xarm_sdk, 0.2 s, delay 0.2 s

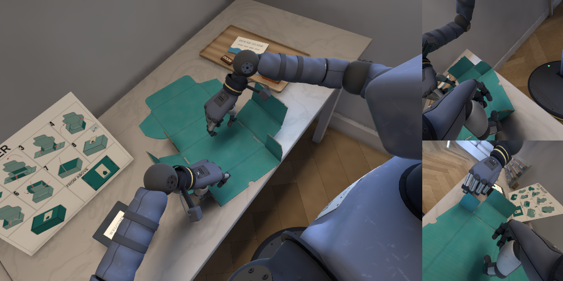R 519 -2 103, 0 5 -100, 0 100 5, 25, tips 18 20 116, 16 77 120, 6 43 87, -10 38 74, -21 38 63. L 370 140 93, 0 0 -100, 0 100 0, 13, tips 18 -27 106, 17 -66 108, 7 -44 74, -10 -41 66, -21 -39 59. Base. Camera 88 238 811, 50 -22 -84, -58 -81 -13
right.set_servo_cartesian([518.7, -2.2, 102.9, 177.1, 0.2, 179.9])
right.set_gripper_position(220)
right.move_thumb(18.0, 20.5, 116.3)
right.move_index(16.0, 77.3, 119.9)
right.move_middle(5.9, 43.3, 87.3)
right.move_ring(-9.7, 38.1, 73.8)
right.move_little(-21.0, 38.2, 62.6)
left.set_servo_cartesian([370.4, 139.7, 92.9, 179.8, -0.2, 179.9])
left.set_gripper_position(111)
left.move_thumb(17.5, -27.5, 105.9)
left.move_index(17.3, -66.3, 107.8)
left.move_middle(6.5, -43.8, 73.7)
left.move_ring(-9.8, -40.6, 66.4)
left.move_little(-21.4, -38.8, 59.4)
base.move(0.0, 0.0, 0.0)

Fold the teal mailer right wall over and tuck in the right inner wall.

right.set_gripper_position(850)
right.move_thumb(14.9, -12.1, 122.5)
right.move_index(20.1, 105.0, 124.5)
right.move_middle(4.1, 103.8, 125.2)
right.move_ring(-13.0, 102.8, 122.1)
right.move_little(-27.9, 102.7, 103.1)
left.set_servo_cartesian([370.4, 139.7, 92.8, 179.8, -0.2, 179.9])
left.set_gripper_position(112)
left.move_thumb(17.5, -27.4, 105.9)
left.move_index(17.3, -66.5, 108.2)
left.move_middle(6.5, -43.8, 73.9)
left.move_little(-21.2, -38.7, 59.4)
base.move(-0.1, 0.0, 0.0)
